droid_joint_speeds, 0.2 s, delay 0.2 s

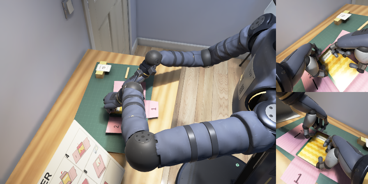R joints 34 20 -40 99 44 -68 29, 534 2 24, -16 39 -91, 92 40 0, 26, tips 16 19 106, 16 75 108, 6 43 74, -10 40 66, -22 39 60. L joints 90 33 -110 101 52 -51 85, 572 66 47, -7 -19 -98, -100 8 5, 27, tips 16 -18 106, 16 -76 107, 6 -43 74, -10 -40 66, -21 -39 60. Torso joints 688. Base. Camera 269 675 872, 22 -64 -73, -95 -32 -1

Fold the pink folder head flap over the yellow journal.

[0.00, 0.01, 0.00, 0.01, 0.00, 0.00, 0.00, 0.71, 0.000, 0.000, 0.000, 0.000, 0.000, 0.000, 0.000, 0.000, 0.000, 0.000, 0.000, 0.000, 0.000, 0.000, 0.000, -0.28, 0.07, 0.09, 0.15, -0.79, -0.11, 0.53, 0.73, 0.000, 0.000, 0.000, 0.001, 0.005, 0.001, 0.000, 0.000, 0.000, 0.000, 0.000, 0.000, 0.000, 0.000, 0.000, 0.000, 0.000, 0.000, 0.00]
